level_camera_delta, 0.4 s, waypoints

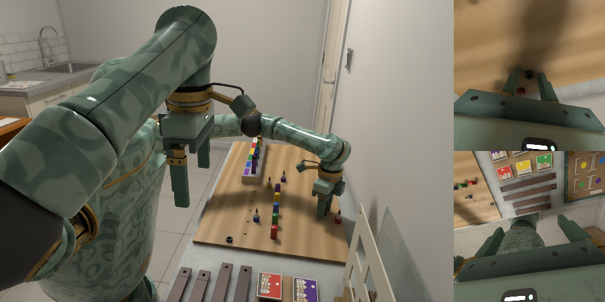R -55 249 416, 0 100 0, -19 0 -98, 110. L 297 563 741, 1 100 0, 65 0 76, 38. Base. Camera 590, 0 43 90, 100 1 0

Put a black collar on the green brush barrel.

R500500500 L500501500500500501476 B500500500
